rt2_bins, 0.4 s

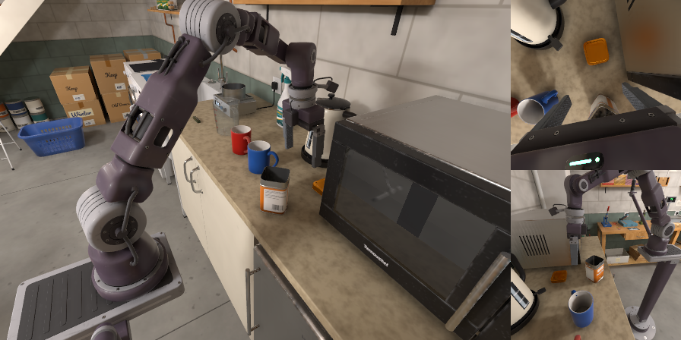R 585 102 1055, 11 0 -99, 0 -100 0, 110. Camera 155 -383 1407, 42 73 -54, 87 -50 0

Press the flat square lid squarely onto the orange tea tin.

0 184 122 83 129 125 128 0
